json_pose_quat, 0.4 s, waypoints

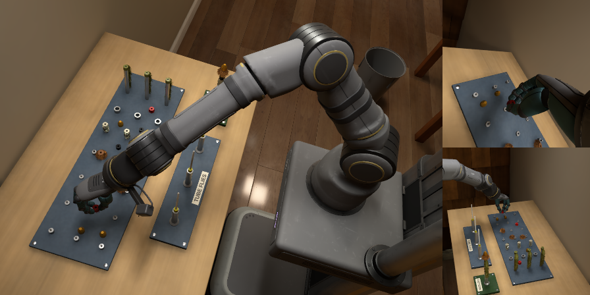R 551 227 73, 0 0 -100, 93 36 0, 6, tips 13 31 105, 20 49 106, 5 50 105. Base. Camera 345 479 802, 0 -55 -84, -95 -25 16
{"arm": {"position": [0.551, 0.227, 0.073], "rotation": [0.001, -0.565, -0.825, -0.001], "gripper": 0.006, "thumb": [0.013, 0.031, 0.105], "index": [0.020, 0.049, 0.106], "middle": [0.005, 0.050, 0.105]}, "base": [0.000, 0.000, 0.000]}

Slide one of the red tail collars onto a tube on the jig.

{"arm": {"position": [0.475, 0.204, 0.158], "rotation": [0.003, -0.548, -0.837, 0.001], "gripper": 0.000, "thumb": [0.014, 0.038, 0.102], "index": [0.020, 0.045, 0.105], "middle": [0.005, 0.047, 0.104]}, "base": [0.000, 0.000, -0.001]}
